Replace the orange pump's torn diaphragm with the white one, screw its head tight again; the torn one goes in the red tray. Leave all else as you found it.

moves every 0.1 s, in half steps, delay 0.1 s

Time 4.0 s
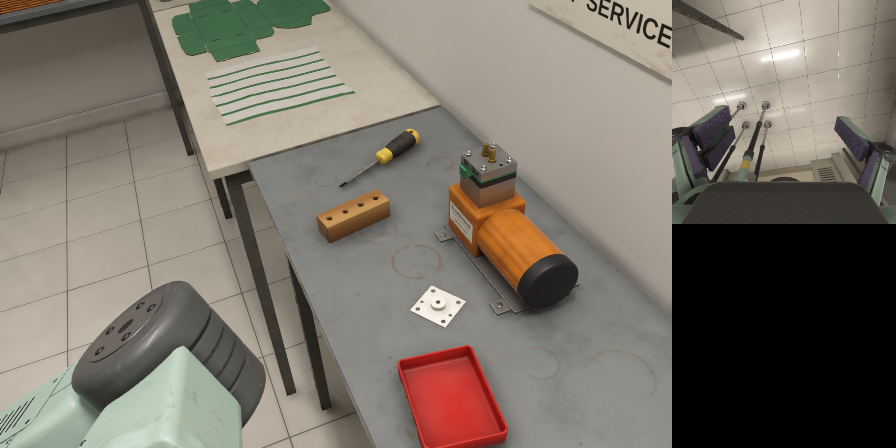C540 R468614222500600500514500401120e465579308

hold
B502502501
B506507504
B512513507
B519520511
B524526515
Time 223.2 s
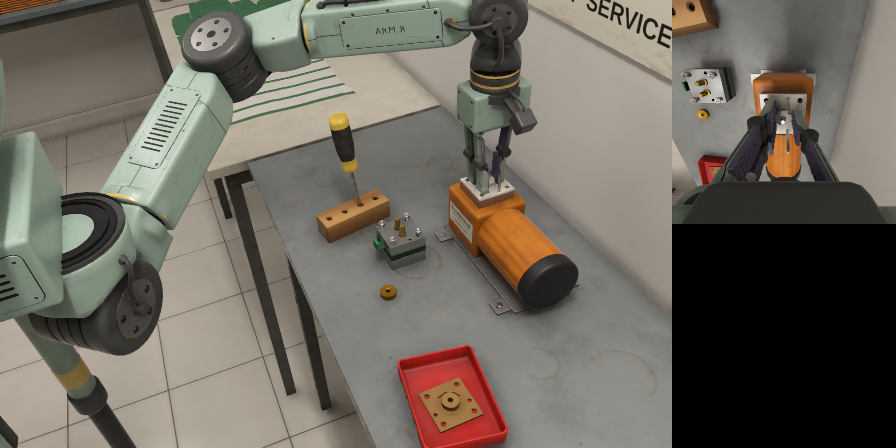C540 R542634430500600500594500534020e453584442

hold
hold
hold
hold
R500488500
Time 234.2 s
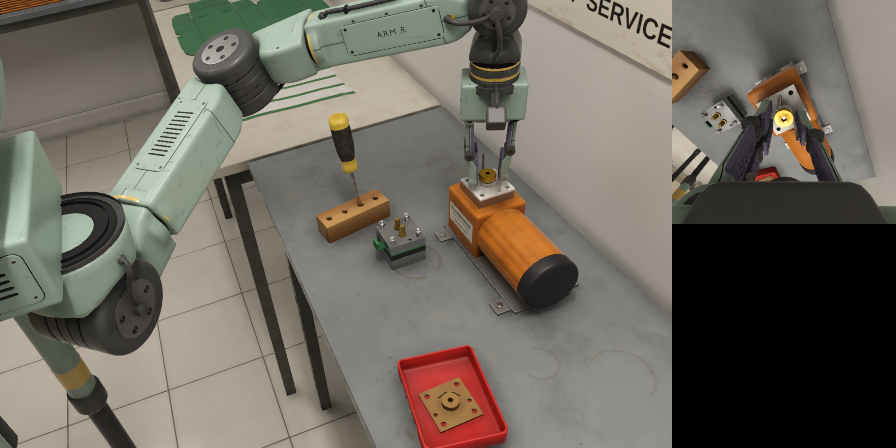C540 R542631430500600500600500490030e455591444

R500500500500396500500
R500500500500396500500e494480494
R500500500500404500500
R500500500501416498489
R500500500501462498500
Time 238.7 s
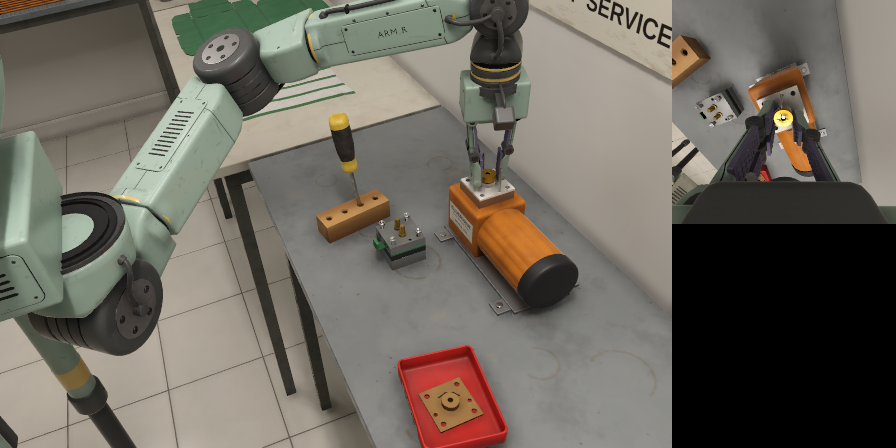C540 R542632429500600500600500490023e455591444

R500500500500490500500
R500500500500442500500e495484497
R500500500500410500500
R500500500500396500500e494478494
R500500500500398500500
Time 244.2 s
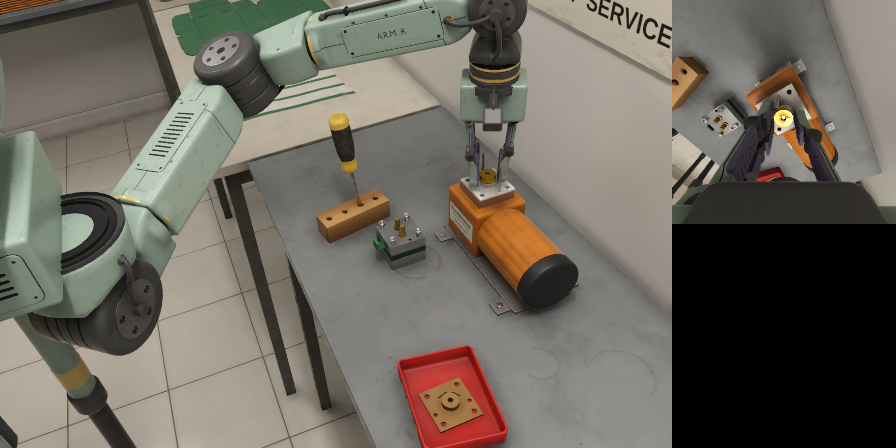C540 R542632429501600500598499481029e455592444

R500500500500410500500e496482495
R499500502500396500500
R499500502500398500500
R500500500500404500500e497480493
R500500500500420500489
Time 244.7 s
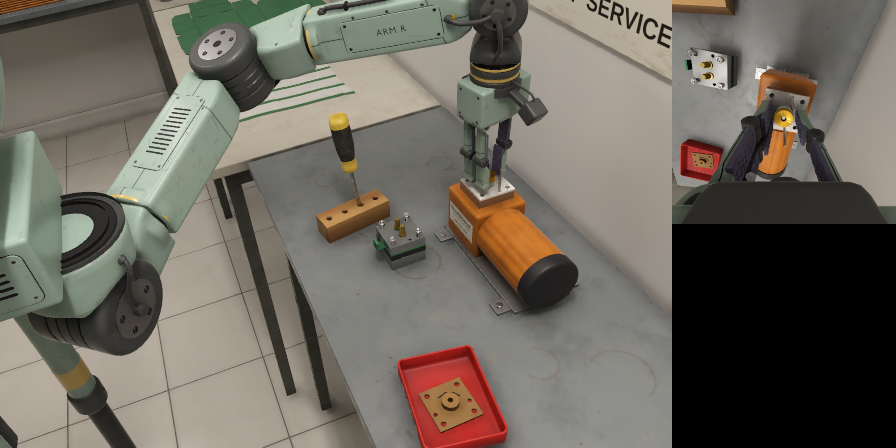C540 R542632430500600500580500559030e455589443

R500498500500462500500
R500500500500510500500
R501500498500558500500
R501500498500590500500e502512504
R501500498498604499500
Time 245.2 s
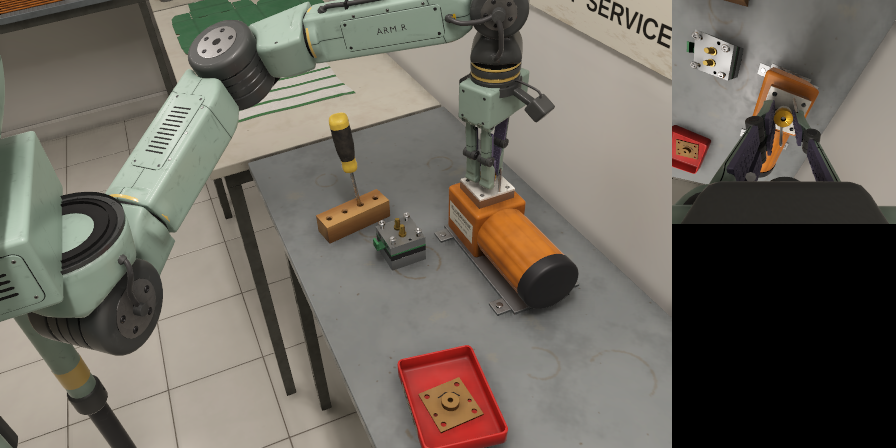C540 R542632430500600501581500559023e455588443

R500500500500604500500
R500500500500598500500e504518505
R498500499499582502510
R498500499499538502507
R500500500500488500500
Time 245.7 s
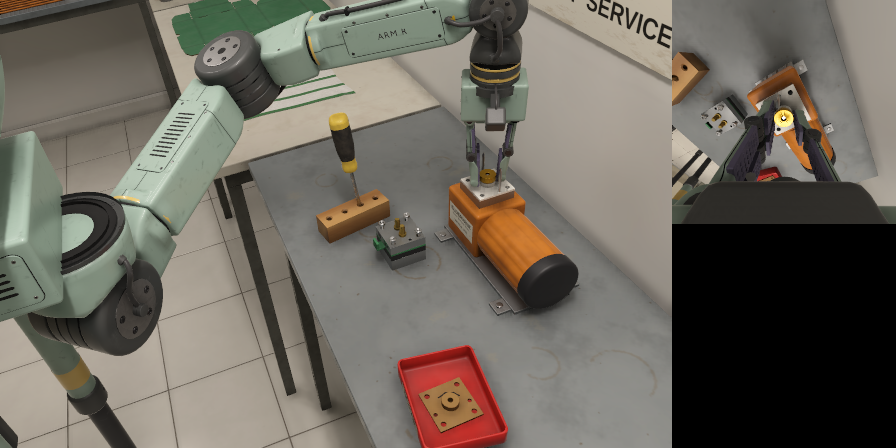C540 R542632429500600500598500480027e456592444

R500500500501442498500e494488499
R500500500500412500500
R500500500500396500500e494478494
R502500501500396500500
R500500500501404498500
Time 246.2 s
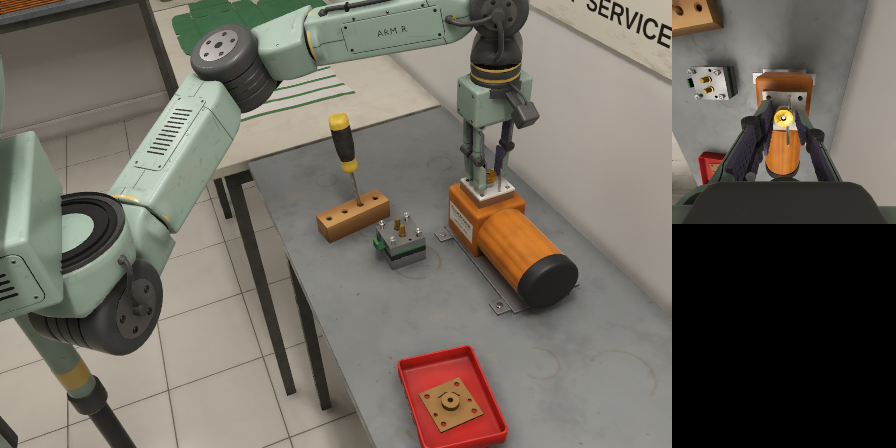C540 R542632429500600501590500544030e455590443

R500500500501418498489e493484496
R500500500500462500500
R500500500500510500500
R500500500500558500500
R500500500500588500500e504516505
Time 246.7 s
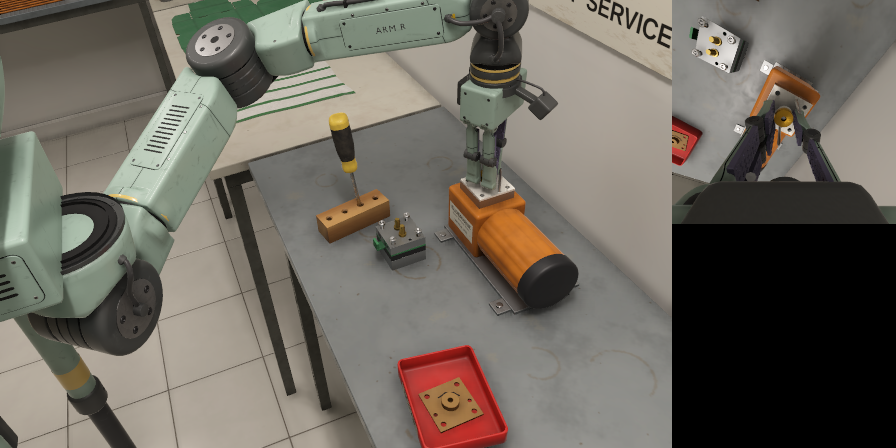C540 R542632430500600501570499571023e454587442

R500500500499602502500
R500500500499602502500e504516505
R500500500499598502500
R500500500500582500510
R500500500500540500507
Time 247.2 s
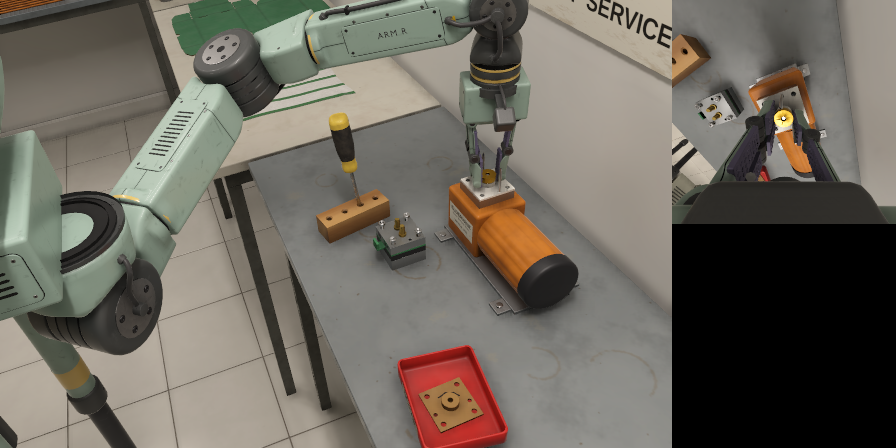C540 R542632430500600501600500491022e455592444

R500500500500490500500e499492497
R500500500500442500500e496484495
R500500500500410500500
R500500500498398499500e495484497
R500500500498398499500
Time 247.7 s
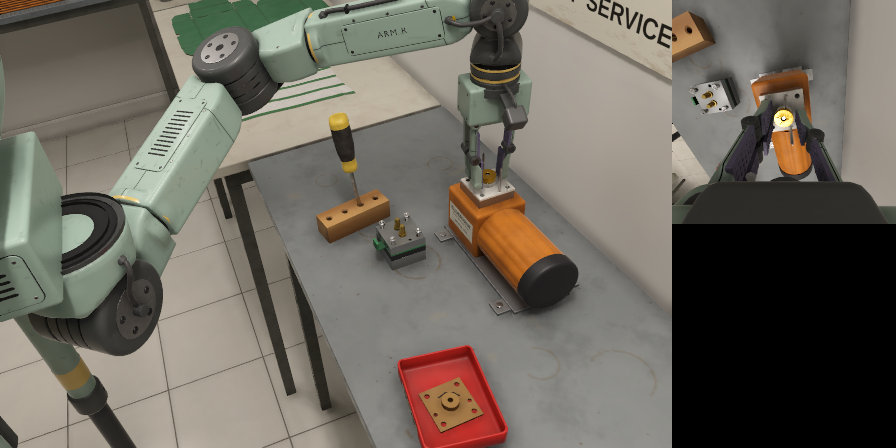C540 R542632430500600501596500526030e455591443

R500500500500404500500
R500500500500414500500e497480493
R500498500500448500500
hold
R500500500
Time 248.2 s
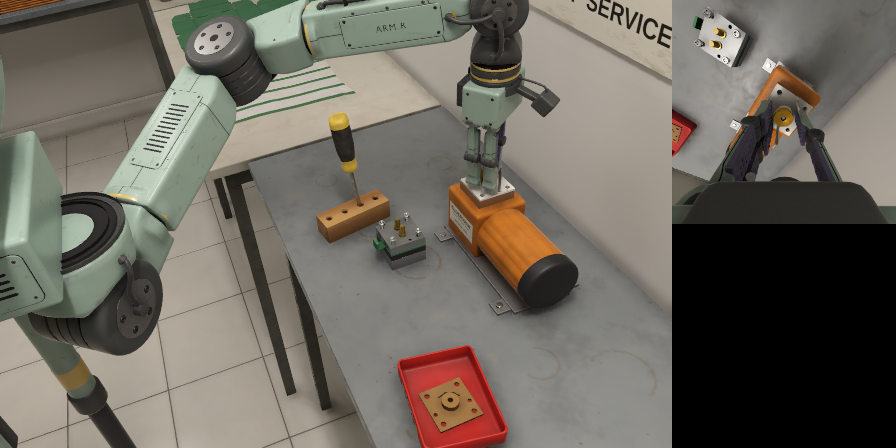C540 R542632430500600500558500581030e454586442

R501502498500500500500
hold
hold
R500500500500514500489
R500500500500532500500
